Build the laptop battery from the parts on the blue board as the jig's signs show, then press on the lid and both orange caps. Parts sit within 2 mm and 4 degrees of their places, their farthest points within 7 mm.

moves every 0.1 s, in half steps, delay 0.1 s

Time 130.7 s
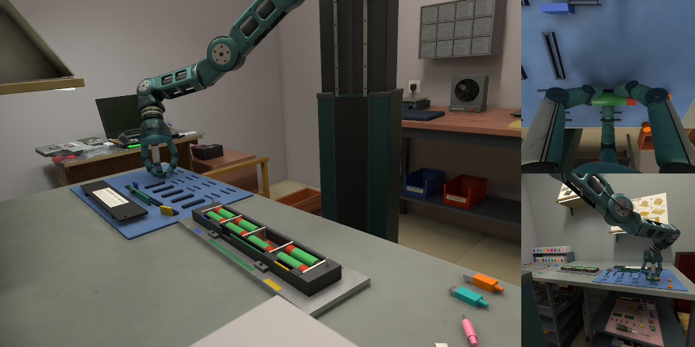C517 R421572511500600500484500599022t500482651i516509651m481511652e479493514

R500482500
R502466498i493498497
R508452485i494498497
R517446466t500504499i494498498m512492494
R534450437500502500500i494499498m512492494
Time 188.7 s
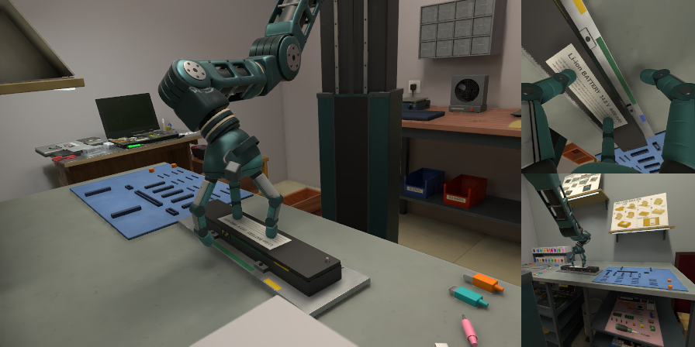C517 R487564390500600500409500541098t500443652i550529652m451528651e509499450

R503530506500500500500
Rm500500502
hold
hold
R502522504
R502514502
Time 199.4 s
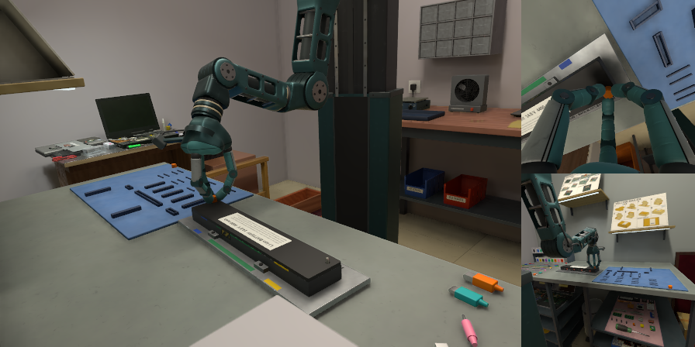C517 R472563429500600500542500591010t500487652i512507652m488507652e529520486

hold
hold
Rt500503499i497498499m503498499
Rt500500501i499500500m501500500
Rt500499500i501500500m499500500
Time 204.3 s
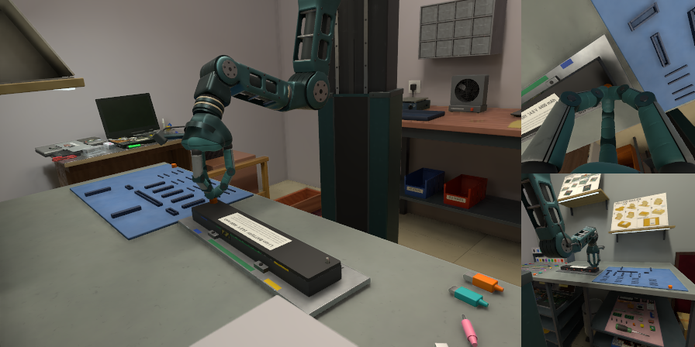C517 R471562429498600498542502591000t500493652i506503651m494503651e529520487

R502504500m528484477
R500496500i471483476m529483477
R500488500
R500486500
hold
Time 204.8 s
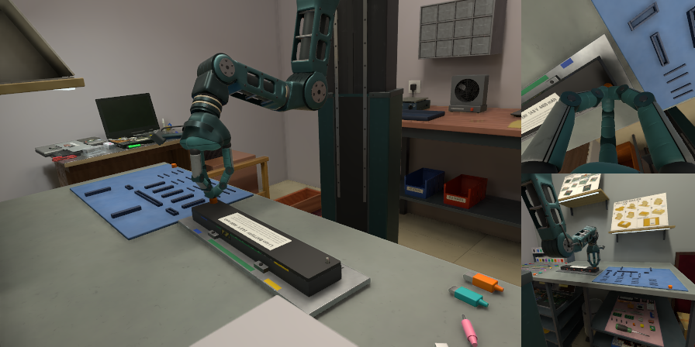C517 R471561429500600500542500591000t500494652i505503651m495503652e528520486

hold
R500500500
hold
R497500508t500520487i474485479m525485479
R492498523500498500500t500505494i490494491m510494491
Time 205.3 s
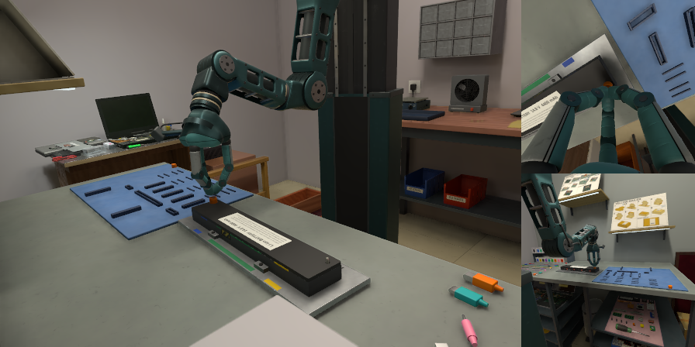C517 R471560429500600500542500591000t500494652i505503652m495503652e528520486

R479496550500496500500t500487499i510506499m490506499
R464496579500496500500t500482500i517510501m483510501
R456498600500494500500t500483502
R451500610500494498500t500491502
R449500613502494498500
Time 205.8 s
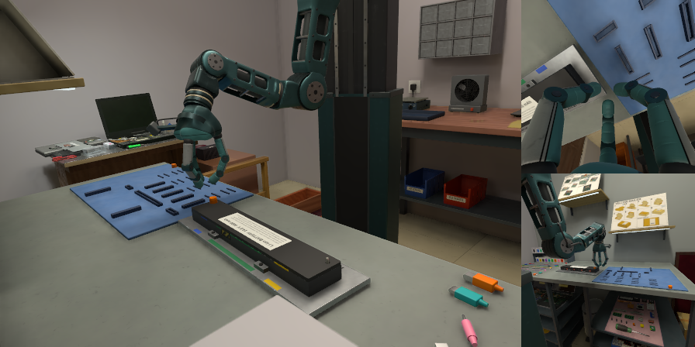C517 R463559449500600499538501593030t500476652i520512652m480512652e527520492

R448500615502494500500
R450500616502494500500
R449500613502494500500m501500500
R449500613502494500500t500501500i499499500
R448500615502492500500
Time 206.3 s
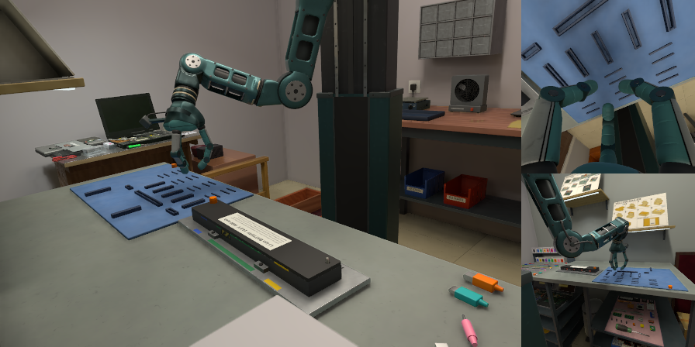C517 R449559481500600500532500595035t500474653i523513653m478513653e517518499

R448500615500492500500
R448500615500494500500
R448502615502494500500
R451508614502494500500
R451514612502494500500
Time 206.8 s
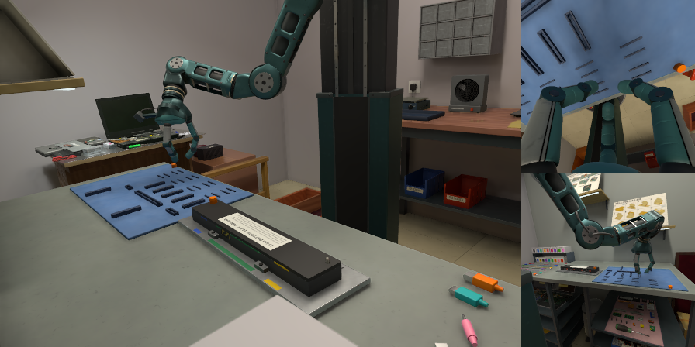C517 R435559513500600499526501597033t500475653i521512653m478513653e500509512

R454522604502494500500
R461526587
R474526560502498500500
R487518531
R497508510
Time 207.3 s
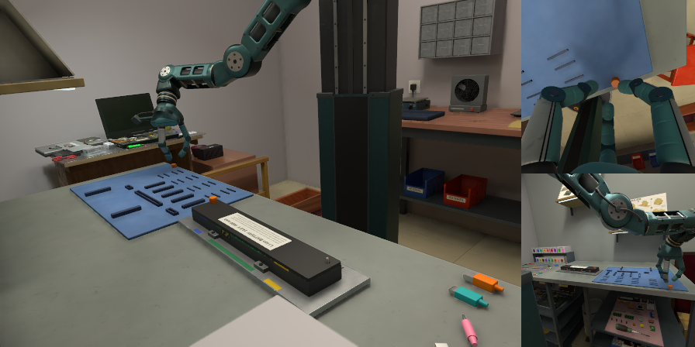C517 R425565536500600500523500597033t500475653i521512653m478513653e488497524

hold
hold
hold
R500518502t500506500i495497500m505497500
R500532504t500512500i490494500m510494500
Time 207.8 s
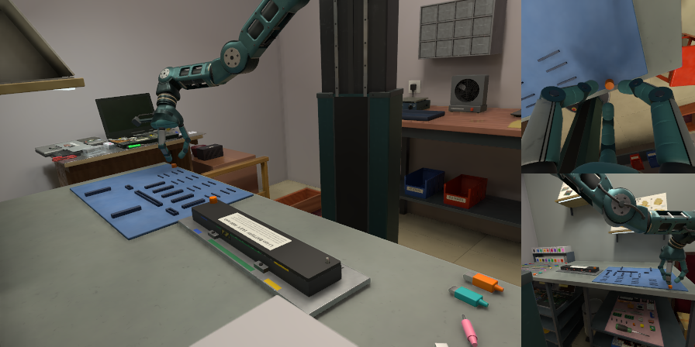C517 R425566537500600500522500597033t500475653i521512653m478513653e487496525

R500530504t500507500i494497500m506497500
R500520502t500505498i494496497m506496497
R500512500500498502500t500503500i498499500m502499500
Rt500502499i498499499m502499499
Rt500504498i495497498m505497498
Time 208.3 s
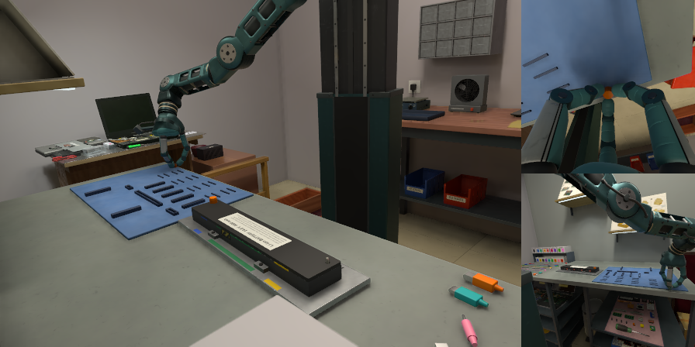C517 R425572538499600500522500598013t500486652i513508652m487508652e484492527

Rt500504498i493496497m507496497
hold
hold
R500484500i495497497
R502466496t500504498
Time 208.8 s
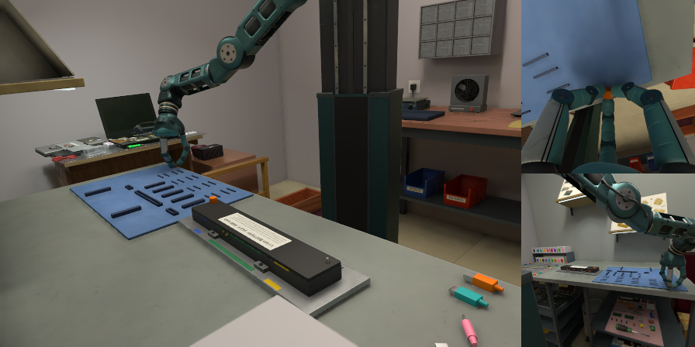C517 R425572538499600500521500598011t500486652i512507652m488507652e484492527

R508452485
R517446468
R534450441500498498500
R546460418498494498500
R554476401498494500500
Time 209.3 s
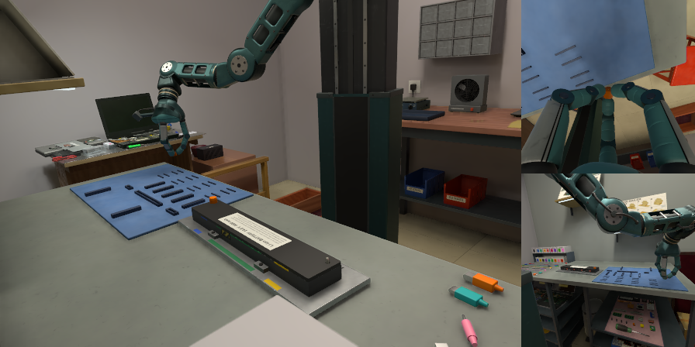C517 R429560530500600500521500598011t500487652i512507651m488507652e493503520

R559488391500494500500
R561496390500494500500
R561500390500494498500
R559502391498494498500
R559502391498494500500
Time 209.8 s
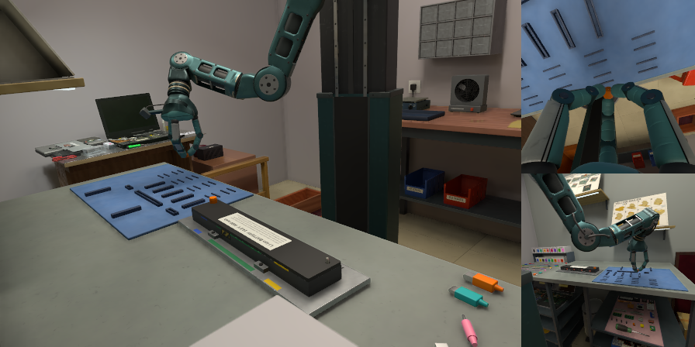C517 R445556501500600501515499599011t500487652i512507651m488507652e510515505

R559500391498494500500
R561500391498494500500
R561500390498494500500
R559500391498494500500
R559500391498494500500
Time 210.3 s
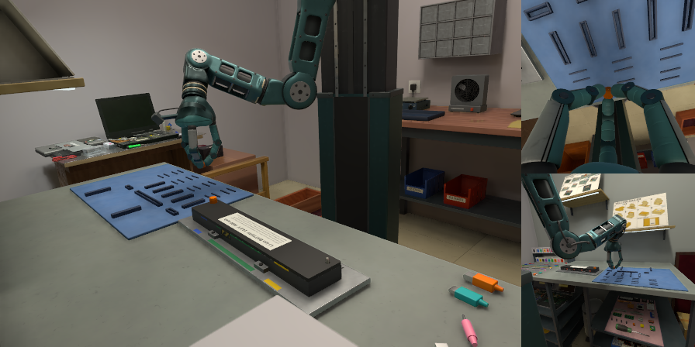C517 R463556468499600500509500600011t500487652i512507651m488507652e527520495

R559500391
R559500391498496500500
R559500391498494500500
R559500391498494500500
R559500389498494500500
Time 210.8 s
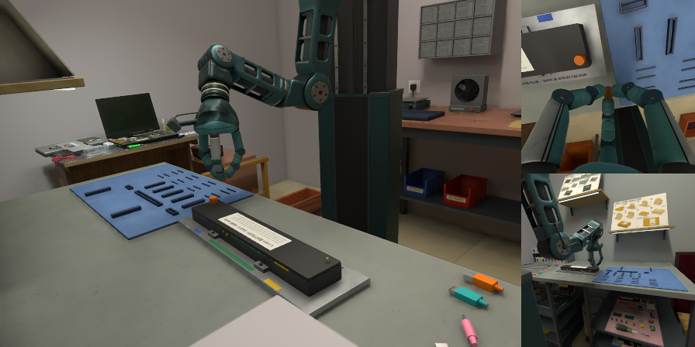C517 R477557441499600500504500600010t500487652i512507651m488507652e531521491

R559500389498494498500
R557500391500494498500
R557500391500494500500
R559500391498494500500
R561500391498494500500
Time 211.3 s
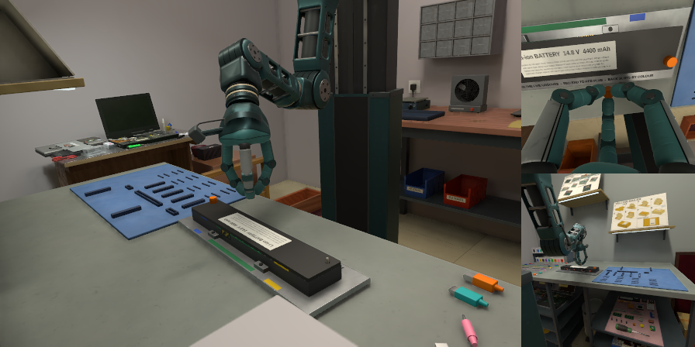C517 R494557410500600501499499600010t500487652i512507651m488507652e529519479

R559498391498494500500
R559500391498494500500
R559502391498494500500
R556504397498494500500
R549506406498496500500
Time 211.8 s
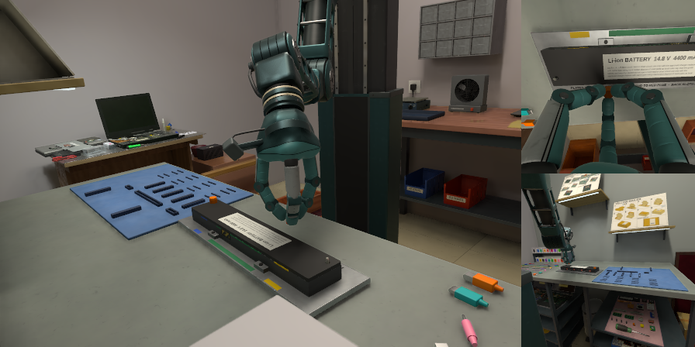C517 R510557380500600501493499600010t500487652i512507651m488507652e529511459

R537510429498496500500t500503499i495498498m506497496
R523510454
R510508479
R500506496
R498504502
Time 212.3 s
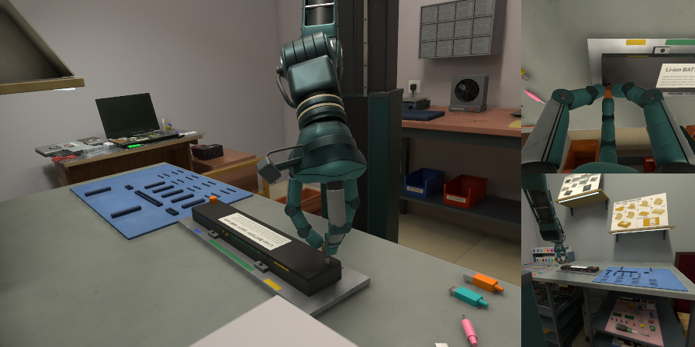C517 R520559363500600500490500599010t500486652i512507651m489507651e531503445

hold
hold
R500508500
R500514500
R500514500
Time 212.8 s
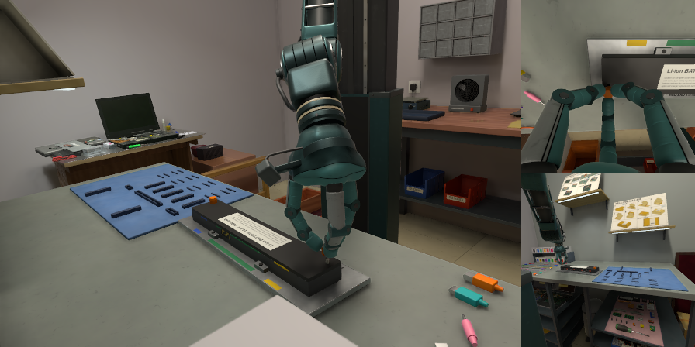C517 R520561363500600500490500599010t500486652i512507651m489507651e531503445

R500512500
R500510500
R500506500m505498498
hold
hold
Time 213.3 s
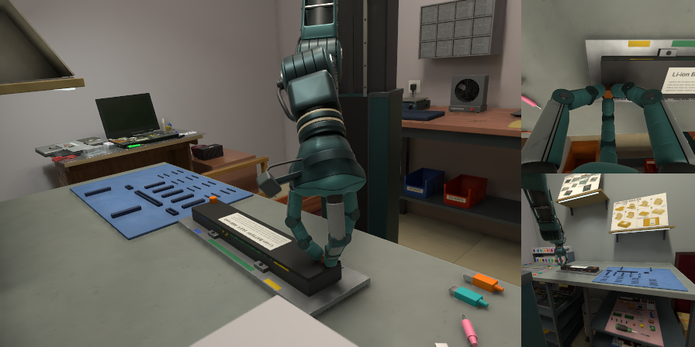C517 R520563363500600500490500599010t500487652i512507651m488507651e531503445

Rt500502499i497499499m503499499
Rt500499500i500500501m501500500
Ri501501500m499500500
Rt500498500m499501499
Rt500498500i502501499m498501499
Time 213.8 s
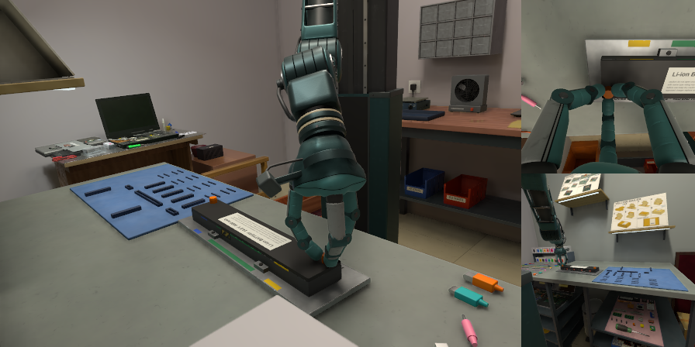C517 R520563363500600500490500599012t500486652i513507652m487507652e531503445

Rt500498500
Ri502501500
Rt500498500m499500501
Ri501501501m499501501
R500498500t500498500i501501501
R500494500m499501501
R500490500
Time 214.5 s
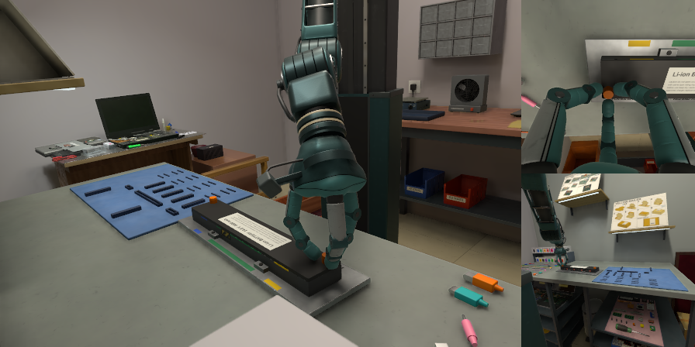C517 R520564363500600500490500599019t500482652i515509652m485509651e531503445

R500488500
R498488500i501500500
R498490502
hold
R500500500
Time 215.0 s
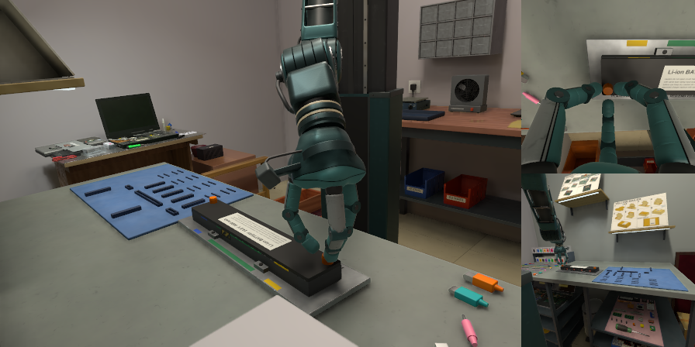C517 R519561363500600500490500599020t500481652i516509652m484509652e531503445

hold
hold
Rt500504500i496498500m504498500
hold
Ri496498500m504498500
Rt500504500i496498500m504498500
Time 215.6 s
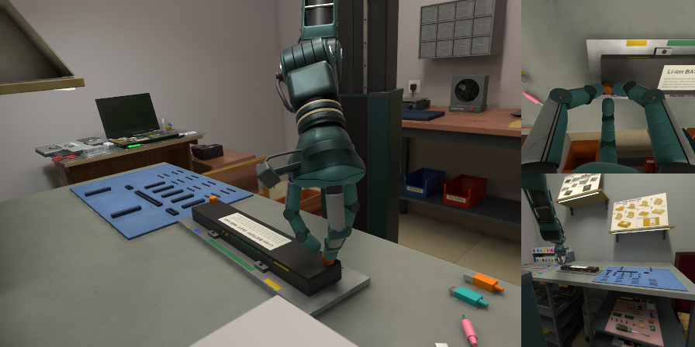C517 R519561363500600500490500599014t500485652i514508652m487508652e531503445

Ri496498500m504498500
Rt500504500i496498500m504498500
Rt500504501i496497500m504497500
Rt500504501i496497500m504497500
Rt500504500i495497500m505497500
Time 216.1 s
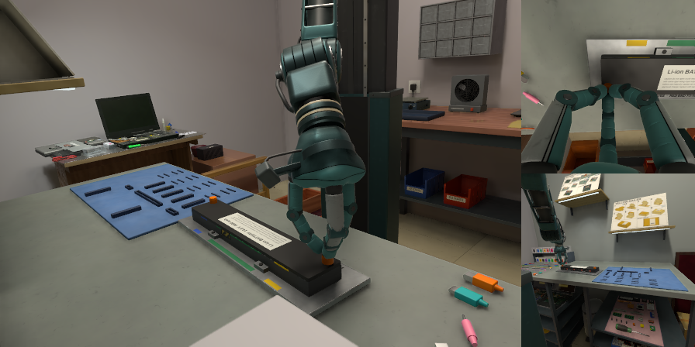C517 R519561363500600500490500599002t500490653i508505653m492505653e531503445

Rt500502499i498499499m502499499
Rt500509496i490494494m510494494
Rt500505497i494496496m506496496
Rt500505498
R500502500
R500504500
R500508502
R500514502
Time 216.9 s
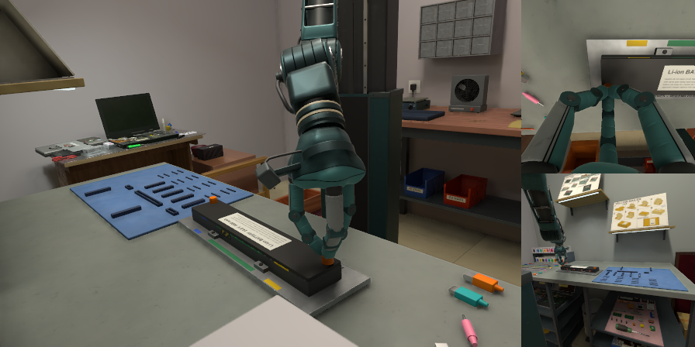C517 R519561363500600500490500599000t500492653i507504653m494504653e531503445

R500520504
R501526506
R501530506
R501532506t500504498i495497498
R501534506m505497498
